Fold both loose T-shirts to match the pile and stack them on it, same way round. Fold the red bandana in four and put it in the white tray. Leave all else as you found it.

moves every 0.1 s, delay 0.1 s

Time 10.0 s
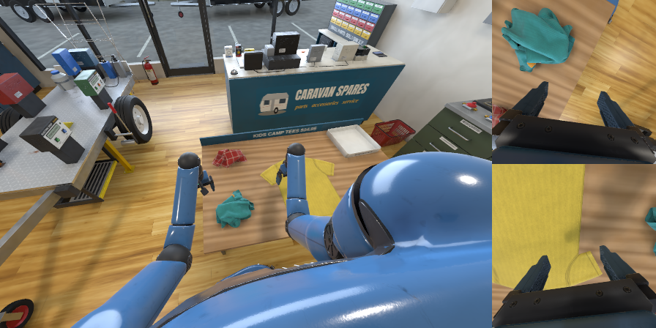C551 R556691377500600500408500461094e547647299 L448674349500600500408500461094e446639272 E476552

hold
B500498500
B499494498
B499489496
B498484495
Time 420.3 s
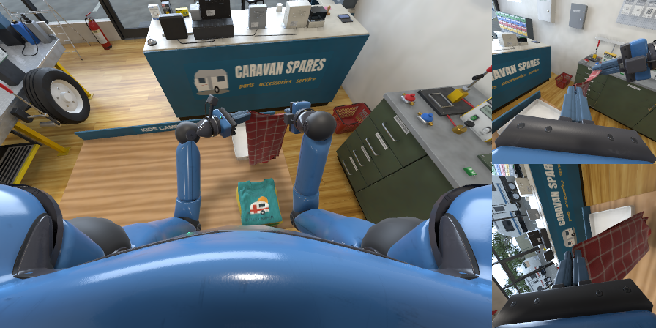C562 R540615371489559580508581442006e550646278 L503613366582521554555500416002e447648271 E500562

R501519499e500520500 L500519499e500520500
R501519499e500520500 L500519499e500520501
R500519500e500520501 L500519500e500520501
R500517500e500519504 L500517500e500520502
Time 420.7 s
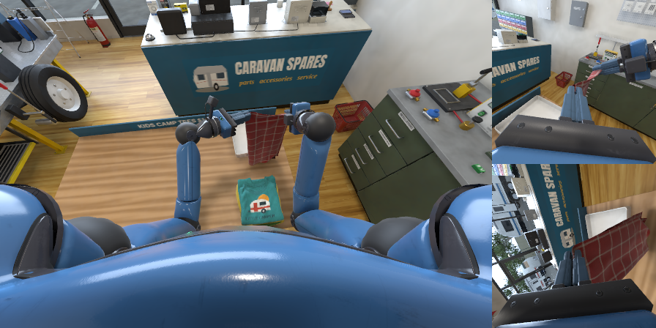C562 R540616371489559580508581442006e551646277 L503613366582521554555500416002e447648270 E500562

R500511500e499515506 L500511500e501517504
hold
hold
hold
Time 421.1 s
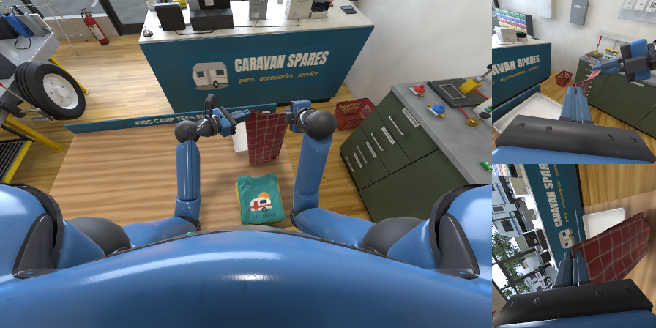C562 R540614371489559580508581442006e550645279 L503611366582521554555500416002e448648271 E500562

hold
hold
hold
hold
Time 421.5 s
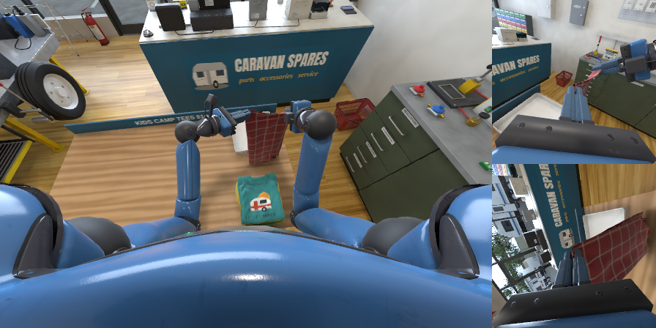C562 R540614371489559580508581442006e550645279 L503611366582521554555500416002e447648272 E500562

hold
hold
hold
R498500503 L499501503
R497501507 L498501507
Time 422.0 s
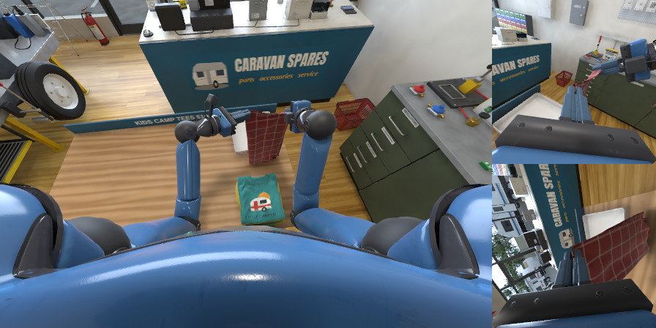C562 R540614371489559580508581442006e550645279 L503612366582521554555500416002e447648272 E500562

R496502511 L496502511500499500500
R495502514499500500500 L494502514
R493502518 L493503517500499500500
R492503521 L493504520500498500500
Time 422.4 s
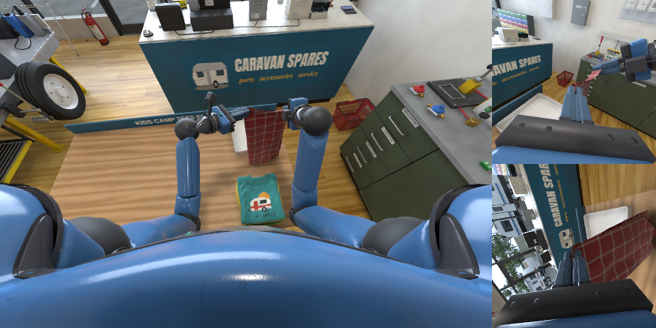C562 R539615376489559580508581441006e550644282 L501612371581520554555500417002e447647274 E500562

R493503522499500500500 L493503522
R493503523 L493503522500498501500
R493503523499500499500 L493503522500498501500
R494502522 L494503522500498500500
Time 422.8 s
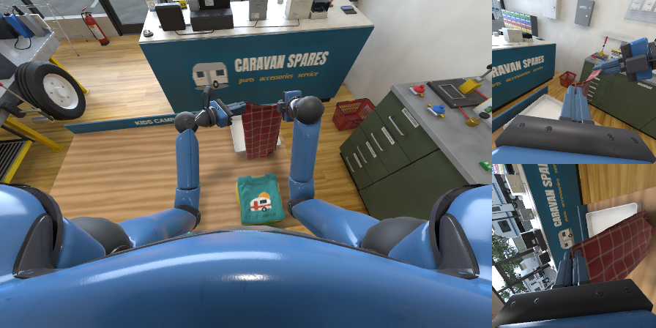C562 R535616385489560579508580440006e548642288 L498614380580521556557500418002e447645280 E500562

R495503522499500500500 L494503522500498500500
R495504523 L494504522500498501500
R495504523499500500500 L495504522499497501500
R495504522 L496504523
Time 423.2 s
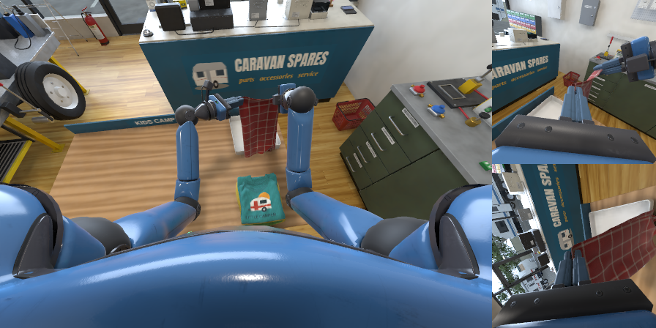C562 R533618396489562578508579439006e547638294 L496616390578521558559500420002e447643286 E500562

R496505522499500500500 L496506522500498500500
R496506522 L495506522500497500500
R496507522 L496507522499497501500
R496507522500500500500 L497508521499497501500
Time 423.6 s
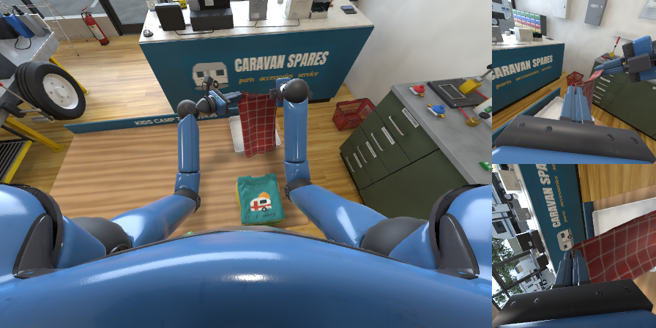C562 R531620406490563577508578437006e546635300 L494618400576522561562500422002e447640292 E500562

R497509521 L497509521499496501500
R497510521500500500500 L497510520499496502500
R497510521 L497510520499496502500
R497510520499500500500 L497512520499496501500
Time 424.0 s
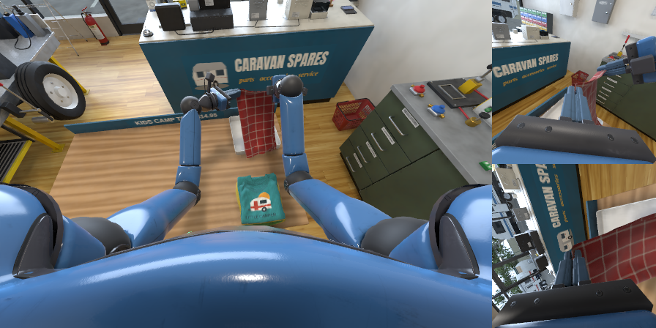C562 R530625416490564577509577437006e545631305 L493622410573525564566500425002e447637297 E500562

R497512519 L497512520499496501500
R498513520 L497513519499496501500
R498514519 L497514518499496501500
R498514518 L497514518499496501500
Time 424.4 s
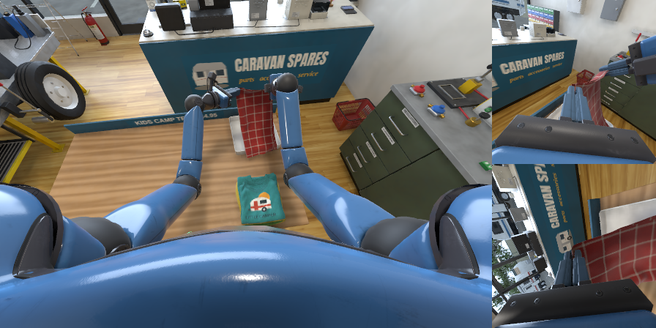C562 R528630425490564576509577436006e545627309 L492628418569527568570500429002e448634302 E500562

R497515517 L497515518499496501500
R497515517501500500500 L497515517499496501500
R497516517 L497516517499497501500
R498516517501500500500 L498516517499497501500
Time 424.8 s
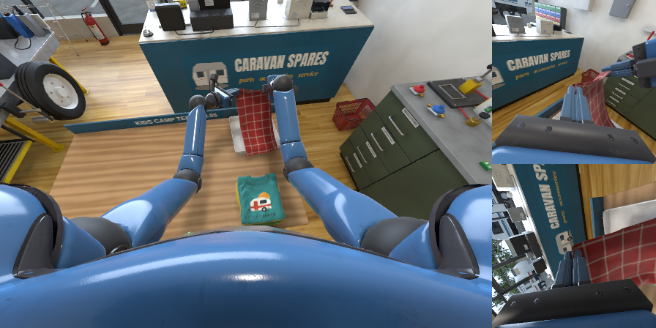C562 R527637433490564576509577436006e544624313 L490635427564529571574500433002e448631306 E500562

R498517516501500500500 L498517516499496501500
R498517515 L498517515500496501500
R498517515501500500500 L497518515500497501500
R498516515502500500500 L497517515499497501500
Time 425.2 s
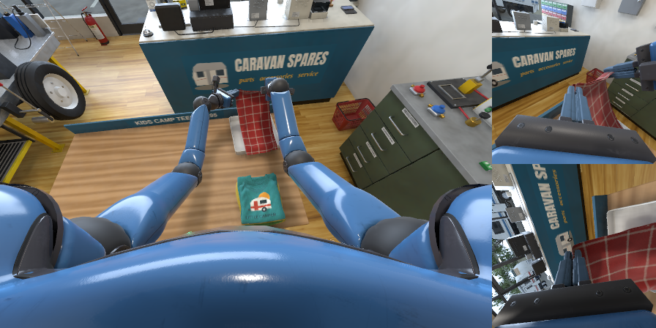C562 R526645441490563577509577437006e543619317 L489642434560530574577500437002e449627311 E500562

R498515513 L498515513499497501500
R498513510 L499513510499498500500
R499508507 L499509507499498500500
R500506504 L498506505
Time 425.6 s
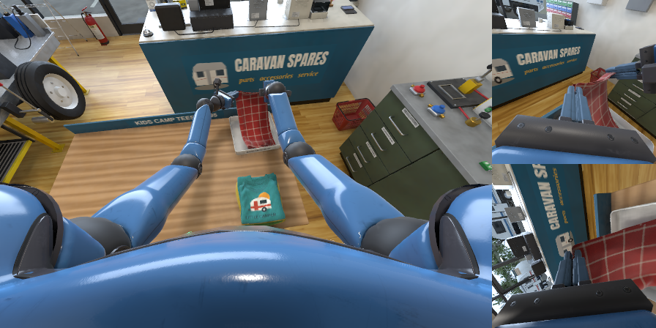C562 R525651447490562578509578439006e543613322 L489649440558531575580500439002e450622316 E500562

R500503502 L499503502
hold
hold
hold
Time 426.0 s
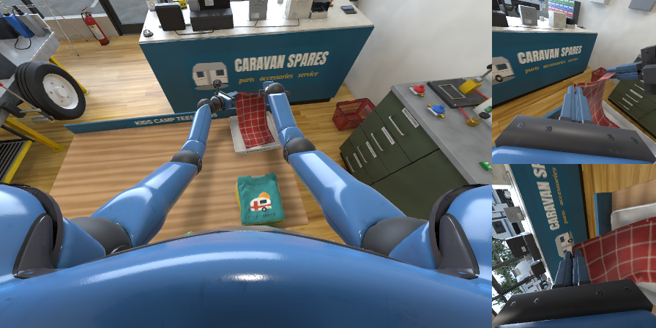C562 R525653448490562578509578439006e543611323 L488651441557532576580500440002e450620318 E500562

hold
hold
L501499500
R501499500
L501499500
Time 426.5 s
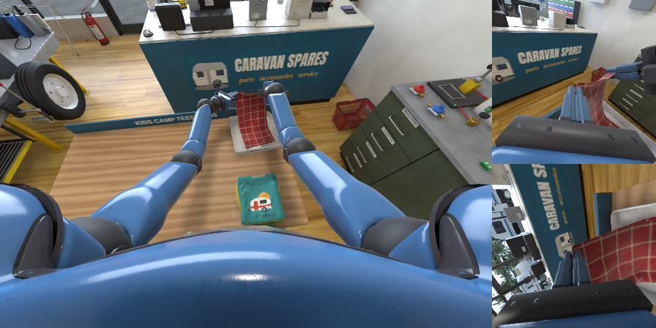C562 R525653448490562578509578439006e543611323 L488651441557532576580500440002e450620318 E500562

hold
hold
hold
hold
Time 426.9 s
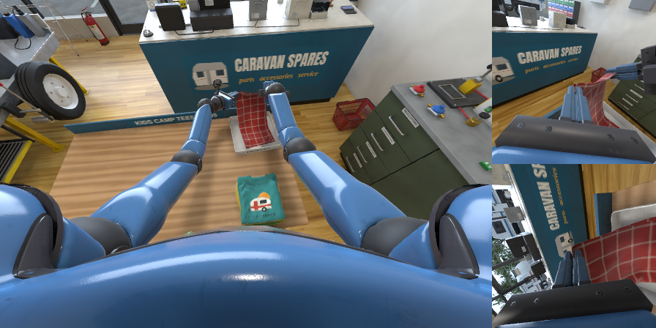C562 R526653448490562578509578439006e543611323 L489651441557532576580500440002e450620318 E500562

R500502498 L500502497501501501500
R501505495 L501505495501502502500
R502508492499500500500 L502508492501504503500
R503510490498500500500 L503511489502506505500
R503513489497499500500 L504514486502507506500
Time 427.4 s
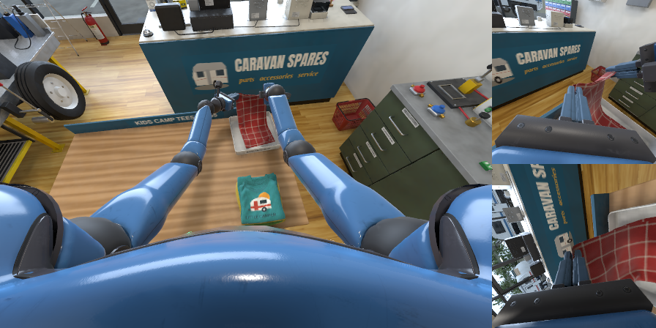C562 R526655446490563577509578438006e543614322 L489653440558533574578503438002e450621317 E500562

R504516486496499500500 L505515484502508507500
R505516485497500500500 L505515483503509507500
R504516484497500499500 L505514482503510507500
R504514485497499499500 L505512483504511509500
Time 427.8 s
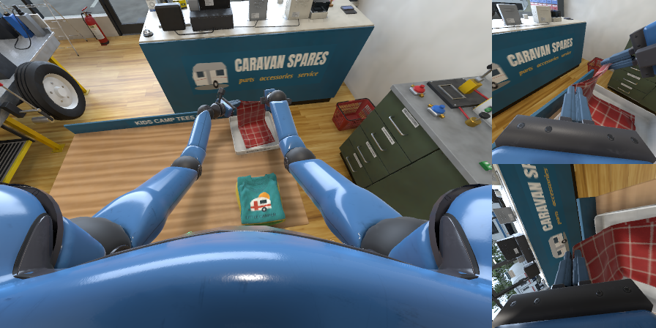C562 R528662441489566574509575435006e544619318 L491660433563536569569513429002e449624314 E500562

R504512486497499500500 L505511484505511510500
R505511486497499500500 L505510484506511510500
R504510487497499500500 L505509484507511511500
R504511487497500499500 L505508484506511511500
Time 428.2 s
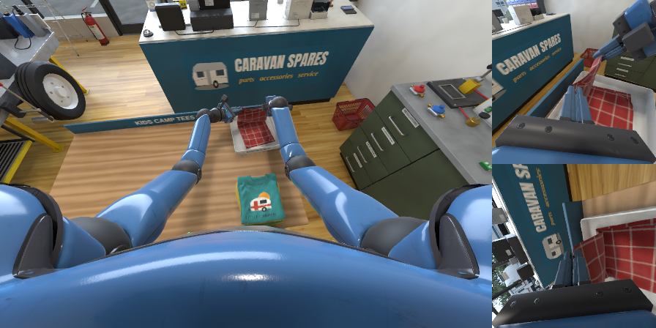C562 R529668434488570571511572431006e546624313 L493665426568541561554528421002e449627311 E500562

R504510487497500499500 L506509484506511511500
R504511486497499500500 L505509485507511511500
R504511487497499500500 L505509485507511511500
R503512489497500499500 L505509487506511511500
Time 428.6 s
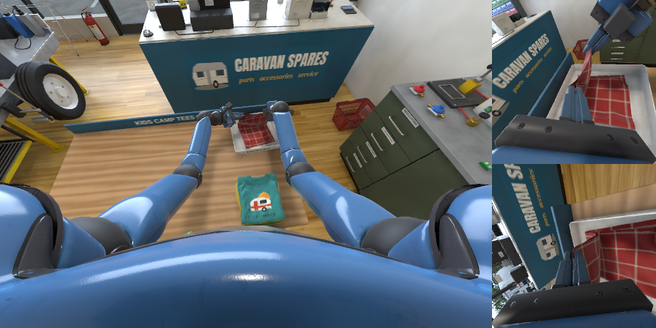C562 R531673428488573567512568428006e547628308 L496669418571547553532546417002e449630308 E500562

R503509492498500499500 L504508489507511510500
R502510492498499500500 L503508490508511510500
R502511491498499500500 L503508491508511510500
R502511491498500500500 L504508491508511510500
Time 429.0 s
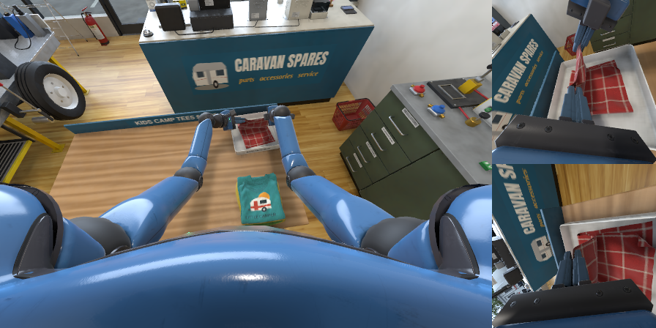C562 R532677424488575565513566426006e547630307 L497673414571552547512557419002e449630307 E500562

R502510492498500500500 L504509490508511510500
R502511492 L503509490508510510500
R502512492498500499500 L503509491508510510500
R502511492 L503509491508511510500
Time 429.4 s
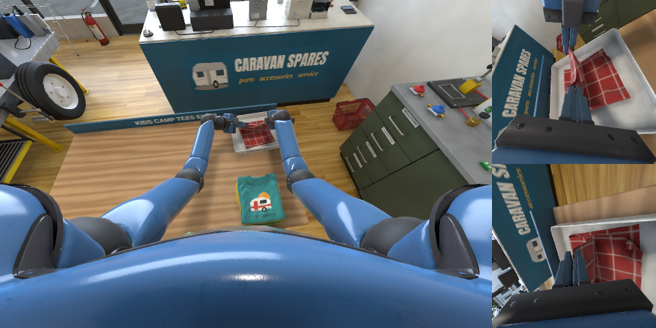C562 R533682421488577563513564424006e548632304 L499677410570557543490567426002e450631306 E500562

R502510493498499500500 L503509491508511510500
R502511493498499500500 L503509492508511511500
R502510493 L503509492508511511500
R502512492498500499500 L503511491507511510500
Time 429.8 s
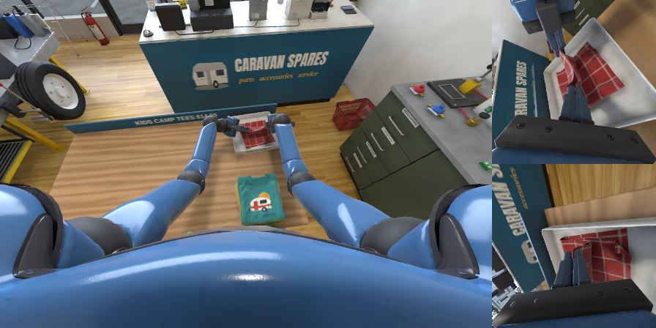C562 R534687418488579560514561422006e548633303 L500681406567563539468572439002e451632305 E500562

R503514491498500499500 L503513489506511510500
R502516491498500500500 L504515489505511511500
R503517491498500500500 L504516489504512511500
R503515491498500499500 L504515490504512511500
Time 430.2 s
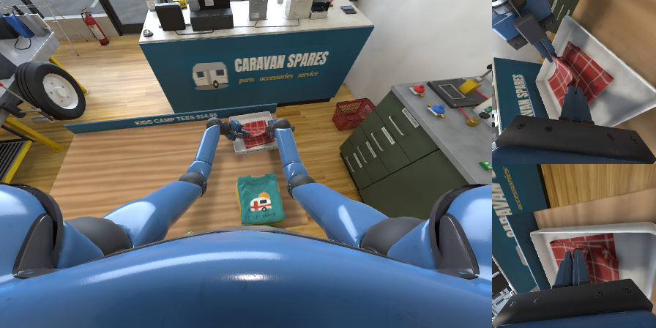C562 R535694414489581558515559421006e548634301 L501687402563570534447571453002e453633303 E500562

R503513491498500499500 L503515490504512511500
R503509491498500500500 L504515490503511511500
R505506490498499500500 L504514491502510509500
R507504490 L505513491502508506500
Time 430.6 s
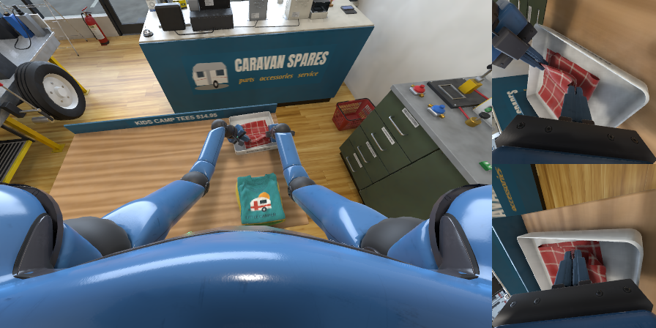C562 R536700410489582556515557419006e549635299 L503694397556578528429563468002e455632304 E500562

R508504490499499499500 L505512492501506505500
R507502492 L503509494500505504500
R506500495 L502505497500504502500
R503500497 L501503498500502501500
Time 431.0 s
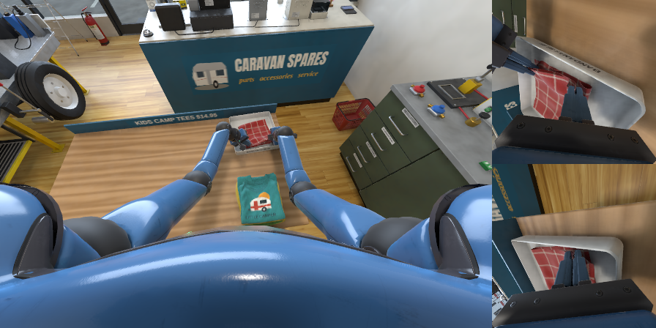C562 R539701406489583554517555418006e550638296 L505699394552582523421557477002e457631305 E500562

L501501499
hold
L500499500
hold
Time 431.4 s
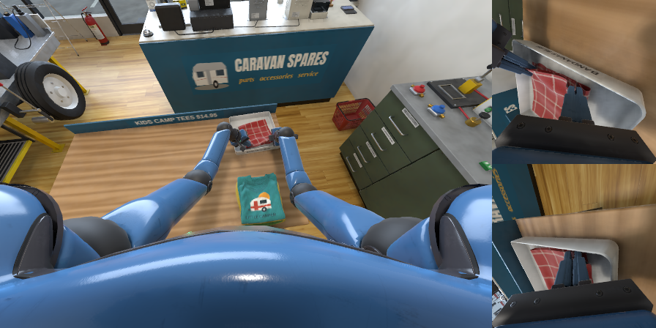C562 R540701405489583554517555418006e551638295 L505700394552583522420556479002e458631305 E500562

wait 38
L497500499
R500499500500500500506 L495500499500500500510
R500498501 L497499500
R500498503500500500514 L502497501500500500518
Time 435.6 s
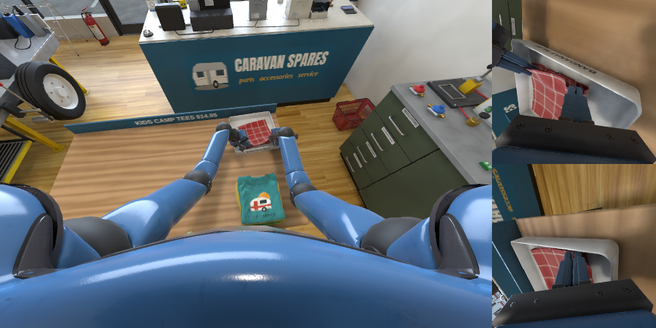C562 R540701405489583554517555418006e550638295 L504700393552583522420556479002e457631305 E500562

R500498504 L504496501
R499497503 L504497501
R499498502
R500499500
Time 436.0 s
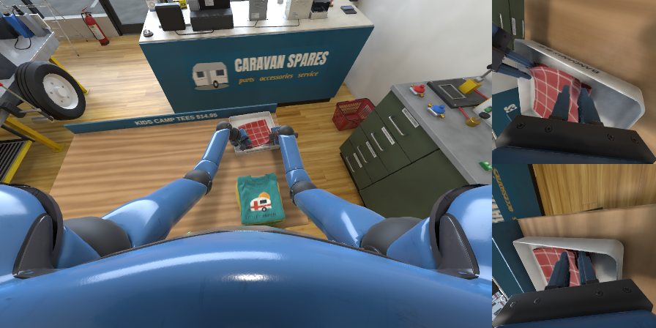C562 R540700407489583554517555418020e550637296 L505699394552583522420556479020e457631305 E500562

R500498498 L498499499
R500497496 L496497498
R500495494 L493496498
R500493493 L492495498
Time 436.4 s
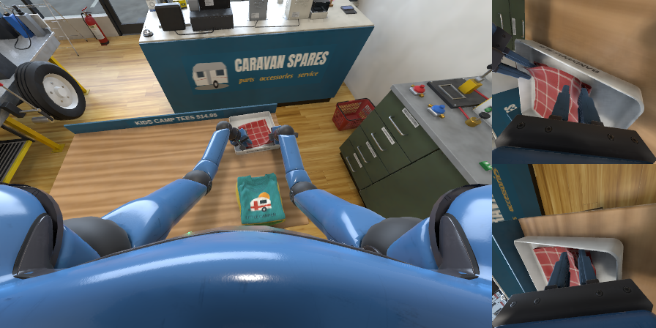C562 R540699406489583554517555418020e550638295 L504698394552583522420556479020e457631304 E500562

R500491492 L490494497
R501490490 L489493496
R501487491 L490489497
R500482492 L491484498
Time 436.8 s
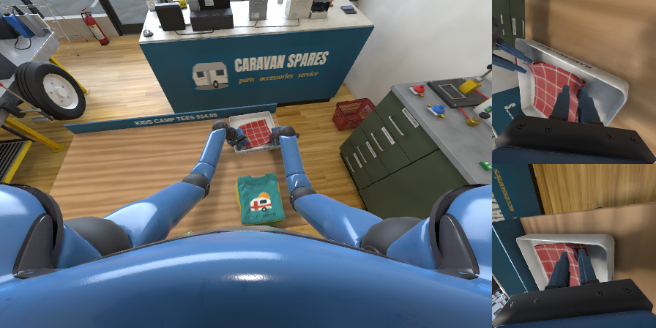C562 R540695402489583554517555418020e551641290 L500695392552582522420556479020e454634301 E500562

R500479494 L493481498
R500477496 L495479498
R500478497 L496478499
R500481498 L497481499
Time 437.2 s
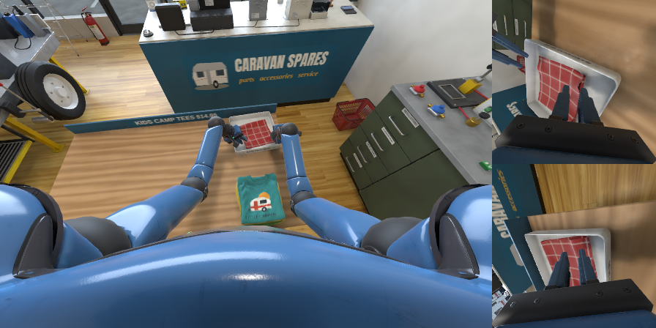C562 R540687400489583554517555418020e551642288 L497688392552583522420556479020e453635300 E500562

R500489499 L499489500
R500496500
hold
hold
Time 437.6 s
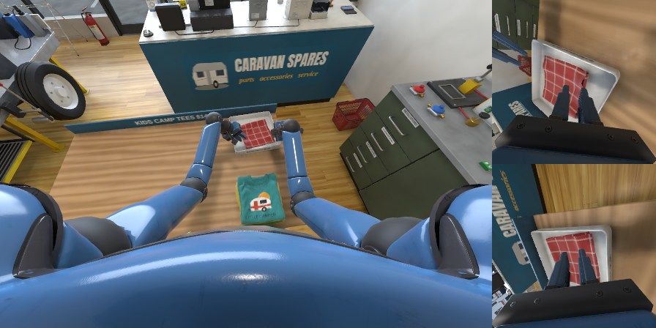C562 R540682399489583554517555418020e551642288 L496682392552583522420556479020e453635300 E500562

R500494499500500500508 L498495499502500501508
R501488498500500500519 L496490498503500502519
R502483496 L491486495503500503500
R502479495500500500531 L487482493503499504531
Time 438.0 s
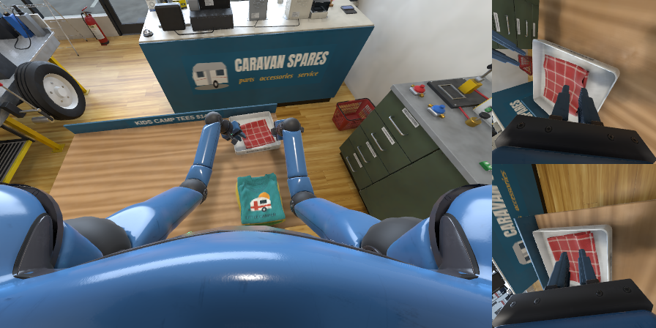C562 R540679399489583554517555418020e551642288 L495680391551583524419555480020e453636298 E500562

R502474493 L482477491504499504500
R504471492500500500527 L478475489505499504517
R505472490501501500500 L476476486505499505500
R506473489502502500509 L475477484506499506509
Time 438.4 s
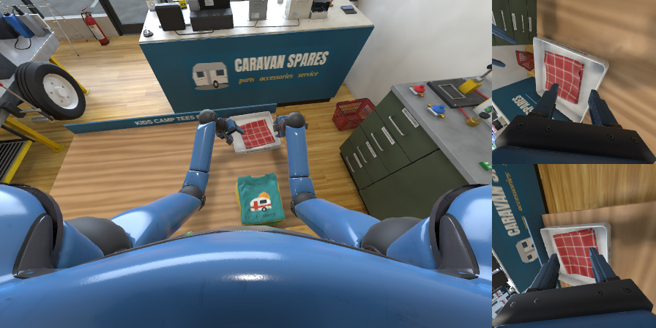C562 R542669396489583554517555418063e551642287 L488671387545584530416552482064e451640292 E500562

R506475489502502500500 L476478481506500506500
R507477488502502501508 L476480480505500505507
R507479488502502501500 L475481480504499505500
R507479488502501500507 L476482479504499504507
